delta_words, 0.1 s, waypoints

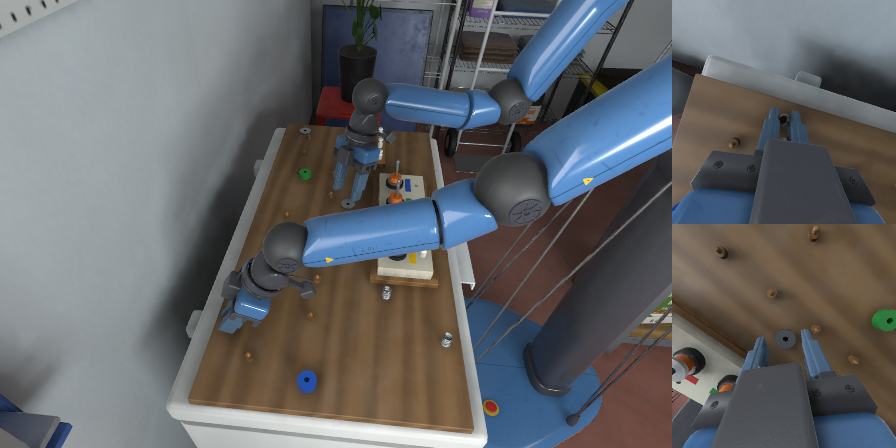R 41 585 738, -18 97 -16, -68 0 73, 48. L -176 615 395, -52 85 -1, -3 0 100, 16. Base. Camera 654, 2 69 73, 100 -2 0

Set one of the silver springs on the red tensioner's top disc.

R right 1 down 1 near 1 L right 30 up 29 away 20 cw 1 close 4 B500500500
